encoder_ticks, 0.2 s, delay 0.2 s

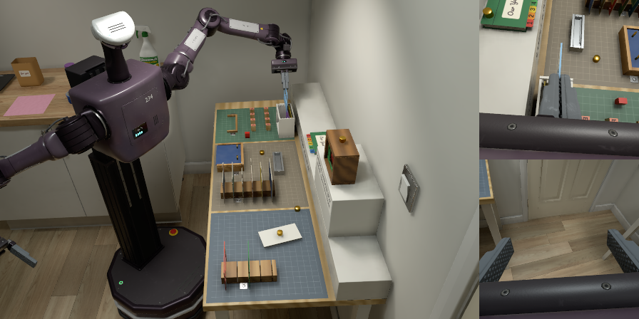R joints 117 137 -82 100 -74 29 -145, 288 -618 1080, 87 15 -46, 30 -92 25, 110. L joints 19 117 -57 71 -26 81 -137, 341 626 1031, 44 -60 -67, -81 -58 0, 1. Torso joints 688. Base. Camera 1110 -780 1879, -47 63 -61, 82 56 -5
3380,3612,1114,3182,1206,2380,396,110,2270,3380,1402,2856,1754,2972,488,1,688,0,0,2048

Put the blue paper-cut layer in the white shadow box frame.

3380,3612,1114,3183,1206,2380,396,110,2259,3349,1383,2829,1774,2970,478,0,688,0,0,2048
